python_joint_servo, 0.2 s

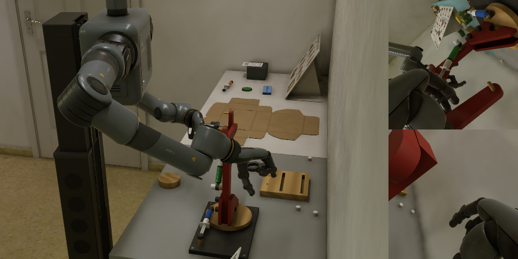R joints -10 93 -32 121 -37 -12 93, 483 -295 222, 41 -7 -91, 76 57 30, 48, tips 17 2 123, 27 90 125, 6 44 75, -13 41 67. L joints -25 32 -51 129 12 1 -103, 385 -18 237, 97 -22 1, 22 97 1, 40, tips 17 -18 123, 26 -75 125, 6 -75 125, -13 -40 67. Torso joints 759. Base. Camera 369 -1486 907, -6 91 -41, 100 6 -1
right.servo_j([-0.180, 1.625, -0.559, 2.104, -0.638, -0.212, 1.621])
right.gripper.move(0.048)
right.move_thumb(0.017, 0.002, 0.123)
right.move_index(0.027, 0.090, 0.125)
right.move_middle(0.006, 0.044, 0.075)
right.move_ring(-0.013, 0.041, 0.067)
left.servo_j([-0.442, 0.555, -0.885, 2.254, 0.214, 0.022, -1.795])
left.gripper.move(0.040)
left.move_thumb(0.017, -0.018, 0.123)
left.move_index(0.026, -0.075, 0.125)
left.move_middle(0.006, -0.075, 0.125)
left.move_ring(-0.013, -0.040, 0.067)
torso.move(0.759)
base.move(0.000, 0.000, 0.000)

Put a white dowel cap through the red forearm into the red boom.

right.servo_j([-0.169, 1.634, -0.577, 2.115, -0.631, -0.236, 1.616])
right.move_thumb(0.017, 0.003, 0.123)
right.move_index(0.028, 0.091, 0.125)
right.move_middle(0.006, 0.044, 0.074)
right.move_ring(-0.013, 0.041, 0.066)
left.servo_j([-0.500, 0.588, -0.898, 2.284, 0.190, 0.054, -1.806])
left.move_middle(0.006, -0.075, 0.124)
